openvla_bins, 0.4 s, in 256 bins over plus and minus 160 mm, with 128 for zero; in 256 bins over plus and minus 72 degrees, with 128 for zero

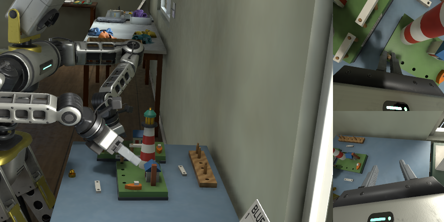R -94 113 1303, 63 56 53, 47 27 -84, 60. L -158 146 1827, 28 86 42, 43 28 -86, 10. Base. Camera 728, 6 -96 -28

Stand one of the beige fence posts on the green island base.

128 128 128 128 128 128 139 129 133 130 128 128 128 0 128 128 128
